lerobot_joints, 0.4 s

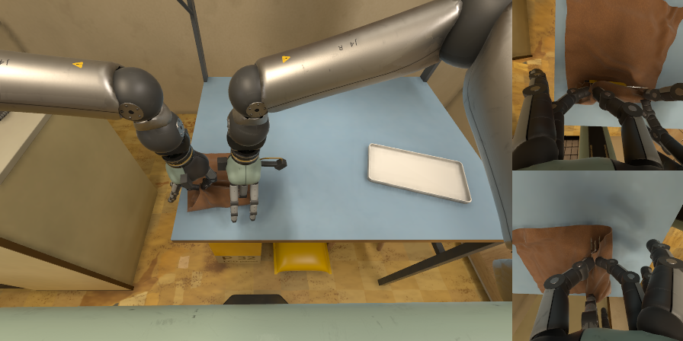R joints 106 9 -111 109 -61 8 2, 434 37 49, 1 11 -99, -99 -12 -2, 0, tips 0 -13 145, 23 78 145, 0 4 146, -23 78 146. L joints 107 39 -114 127 -65 -3 -88, 443 136 55, 12 -12 -99, 12 -98 13, 0, tips 0 0 143, 23 -84 143, 0 -16 145, -23 -86 142. Torso joints 680. Base. Camera 127 1 576, 57 -1 -82, -1 -100 0
{"right_j1.pos": 106.0, "right_j2.pos": 9.3, "right_j3.pos": -111.3, "right_j4.pos": 108.6, "right_j5.pos": -61.2, "right_j6.pos": 7.7, "right_j7.pos": 2.4, "right_grip.pos": 0, "right_thumb_x.pos": 0.0, "right_thumb_y.pos": -13.2, "right_thumb_z.pos": 144.7, "right_index_x.pos": 23.0, "right_index_y.pos": 77.6, "right_index_z.pos": 144.7, "right_middle_x.pos": 0.0, "right_middle_y.pos": 3.6, "right_middle_z.pos": 146.4, "right_ring_x.pos": -23.0, "right_ring_y.pos": 77.6, "right_ring_z.pos": 145.6, "left_j1.pos": 107.0, "left_j2.pos": 39.4, "left_j3.pos": -113.5, "left_j4.pos": 126.7, "left_j5.pos": -65.1, "left_j6.pos": -3.2, "left_j7.pos": -87.8, "left_grip.pos": 0, "left_thumb_x.pos": 0.0, "left_thumb_y.pos": 0.4, "left_thumb_z.pos": 142.7, "left_index_x.pos": 23.0, "left_index_y.pos": -83.6, "left_index_z.pos": 143.3, "left_middle_x.pos": 0.0, "left_middle_y.pos": -16.3, "left_middle_z.pos": 144.7, "left_ring_x.pos": -23.0, "left_ring_y.pos": -86.4, "left_ring_z.pos": 141.7, "t1.pos": 680.2, "forward.pos": 0.0, "left.pos": 0.0, "turn_left.pos": 0.0}

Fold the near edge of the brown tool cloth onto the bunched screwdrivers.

{"right_j1.pos": 105.9, "right_j2.pos": 9.2, "right_j3.pos": -111.3, "right_j4.pos": 108.3, "right_j5.pos": -61.2, "right_j6.pos": 7.7, "right_j7.pos": 2.1, "right_grip.pos": 0, "right_thumb_x.pos": 0.0, "right_thumb_y.pos": -0.2, "right_thumb_z.pos": 139.3, "right_index_x.pos": 23.0, "right_index_y.pos": 77.7, "right_index_z.pos": 144.6, "right_middle_x.pos": 0.0, "right_middle_y.pos": -15.0, "right_middle_z.pos": 136.0, "right_ring_x.pos": -23.0, "right_ring_y.pos": 77.5, "right_ring_z.pos": 145.6, "left_j1.pos": 107.3, "left_j2.pos": 39.3, "left_j3.pos": -114.1, "left_j4.pos": 126.4, "left_j5.pos": -64.6, "left_j6.pos": -3.2, "left_j7.pos": -88.1, "left_grip.pos": 0, "left_thumb_x.pos": 0.0, "left_thumb_y.pos": -21.2, "left_thumb_z.pos": 128.1, "left_index_x.pos": 23.0, "left_index_y.pos": -88.2, "left_index_z.pos": 139.2, "left_middle_x.pos": 0.0, "left_middle_y.pos": 18.1, "left_middle_z.pos": 125.1, "left_ring_x.pos": -23.0, "left_ring_y.pos": -89.0, "left_ring_z.pos": 139.4, "t1.pos": 679.4, "forward.pos": 0.0, "left.pos": -0.1, "turn_left.pos": 0.0}
